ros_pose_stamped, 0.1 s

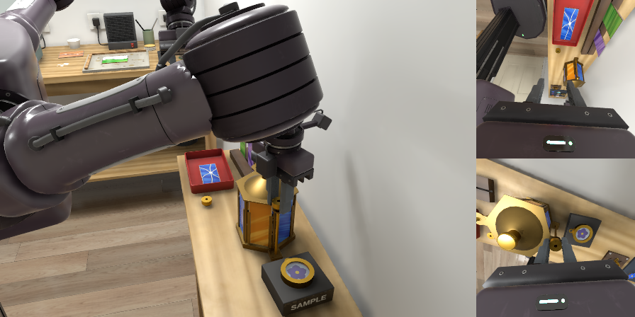R 476 -169 1002, 0 0 -100, 17 -98 0, 23. L 445 196 1123, -14 -59 -80, 97 -24 0, 45. Base. Camera 148 -655 1449, 38 76 -52, 89 -45 -1
right_pose: {position: {x: 0.4758, y: -0.1690, z: 1.0017}, orientation: {x: 0.996, y: 0.088, z: 0.001, w: 0.000}}
right_gripper: {position: 0.0232}
left_pose: {position: {x: 0.4449, y: 0.1965, z: 1.1234}, orientation: {x: 0.748, y: 0.582, z: -0.250, w: 0.197}}
left_gripper: {position: 0.0450}
base: {forward: 0.0000, left: 0.0000, turn_left: 0.000}

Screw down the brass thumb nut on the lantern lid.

right_pose: {position: {x: 0.4761, y: -0.1693, z: 1.0011}, orientation: {x: 0.995, y: -0.095, z: 0.001, w: 0.001}}
right_gripper: {position: 0.0351}
left_pose: {position: {x: 0.4450, y: 0.1964, z: 1.1232}, orientation: {x: 0.748, y: 0.582, z: -0.250, w: 0.197}}
base: {forward: -0.0001, left: 0.0001, turn_left: 0.000}
